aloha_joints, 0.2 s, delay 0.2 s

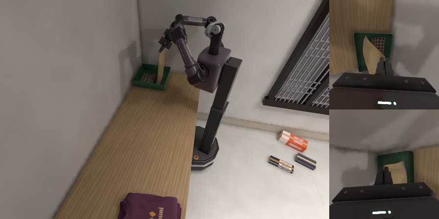R joints 133 45 -119 91 -73 1 28, 635 -298 424, 55 -13 -82, -82 -29 -50, 3. L joints 140 -8 -116 79 -71 25 103, 552 -65 430, 49 10 -86, 82 29 50, 3. Torso joints 766. Base. Camera -242 1184 1145, 36 -61 -70, -85 -52 2
[2.443, -0.145, -2.027, 1.382, -1.237, 0.429, 1.796, 0.03, 2.318, 0.782, -2.073, 1.584, -1.271, 0.011, 0.488, 0.03, 0.766, 0.000, 0.000, 0.000]

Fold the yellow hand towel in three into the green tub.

[2.442, -0.152, -2.004, 1.384, -1.256, 0.456, 1.804, 0.00, 2.331, 0.798, -2.075, 1.605, -1.311, 0.022, 0.486, 0.00, 0.766, 0.000, 0.000, 0.000]
